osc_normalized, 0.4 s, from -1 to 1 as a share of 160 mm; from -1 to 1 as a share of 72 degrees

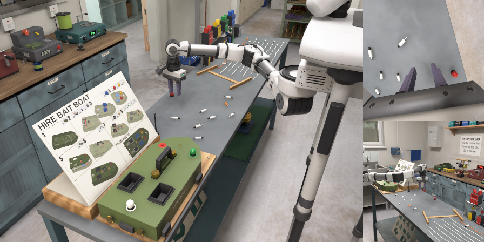R 799 -134 99, -2 0 -100, 98 -22 -1, 38. Base. Camera 164 1028 790, 39 -74 -55, -89 -45 -2

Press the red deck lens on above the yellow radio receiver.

[0.351, -0.489, -0.103, 0.003, -0.001, 0.007, 0.31, 0.000, 0.000, 0.000]
